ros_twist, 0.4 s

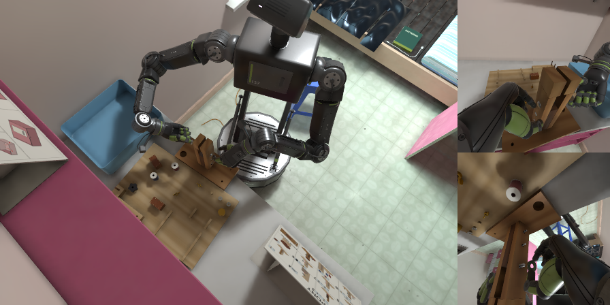R 366 -230 158, 0 100 1, -35 1 -94, 11, tips 17 26 107, 19 59 108, 7 45 64, -10 42 57, -22 41 52. L 384 -115 166, -20 -64 -74, -96 29 0, 15, tips 15 -25 124, 15 -68 125, 7 -43 74, -10 -40 66, -21 -39 59. Base. Camera 772 49 1261, -34 -10 -93, -31 95 1

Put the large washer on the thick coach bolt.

right_twist: {linear: {x: 0.005, y: 0.017, z: -0.002}, angular: {x: 0.08, y: 0.60, z: -0.35}}
right_gripper: {position: 0.000}
right_thumb: {thumb_x: 0.000, thumb_y: 0.000, thumb_z: 0.000}
right_index: {index_x: 0.000, index_y: 0.000, index_z: 0.000}
right_middle: {middle_x: 0.000, middle_y: 0.000, middle_z: 0.000}
right_ring: {ring_x: 0.000, ring_y: 0.000, ring_z: 0.000}
right_little: {little_x: 0.000, little_y: 0.000, little_z: 0.000}
left_twist: {linear: {x: 0.000, y: 0.000, z: 0.000}, angular: {x: 0.00, y: 0.00, z: 0.00}}
left_gripper: {position: 0.014}
left_thumb: {thumb_x: 0.000, thumb_y: 0.000, thumb_z: 0.000}
left_index: {index_x: 0.000, index_y: 0.000, index_z: 0.000}
left_middle: {middle_x: 0.000, middle_y: 0.000, middle_z: 0.000}
left_ring: {ring_x: 0.000, ring_y: 0.000, ring_z: 0.000}
left_little: {little_x: 0.000, little_y: 0.000, little_z: 0.000}
cmd_vel: {linear: {x: 0.000, y: 0.000}, angular: {z: 0.000}}
